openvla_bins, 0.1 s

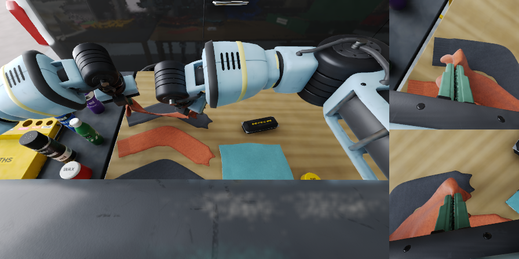R 3 -79 498, 25 9 96, 87 41 -26, 4. L -244 -103 513, -13 18 98, 94 -29 18, 3. Base. Head 0 58. Camera 519, 0 -53 -85

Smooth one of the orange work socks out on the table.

128 128 128 128 128 128 12 128 128 128 128 128 128 0 128 128 128 128 128
